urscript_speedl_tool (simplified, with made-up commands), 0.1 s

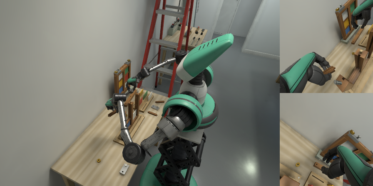R -24 912 1188, -1 100 1, -92 -2 39, 16, tips 15 31 124, 24 63 126, 6 62 125, -10 40 66, -21 39 59. L -120 868 892, 12 99 5, 69 -5 -73, 13, tips 15 -32 124, 24 -59 126, 6 -60 125, -10 -43 56, -22 -42 51. Base. Camera 1158, 3 62 78, 100 -5 0

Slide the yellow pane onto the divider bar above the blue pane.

right: speedl(in_tool([-0.188, -0.001, 0.131, 0.00, 0.00, 0.00]), a=5)
right: rq_move(212)
right: set_thumb([0.000, 0.000, 0.000])
right: set_index([0.000, 0.000, 0.000])
right: set_middle([0.000, 0.000, 0.000])
right: set_ring([0.000, 0.000, 0.000])
right: set_little([0.000, 0.000, 0.000])
left: speedl(in_tool([0.210, -0.055, -0.099, 0.05, 0.00, -0.41]), a=5)
left: rq_move(254)
left: set_thumb([0.000, 0.000, 0.000])
left: set_index([0.000, 0.000, 0.000])
left: set_middle([0.000, 0.000, 0.000])
left: set_ring([0.000, 0.000, 0.000])
left: set_little([0.000, 0.000, 0.000])
set_base([0.000, 0.000, 0.00])
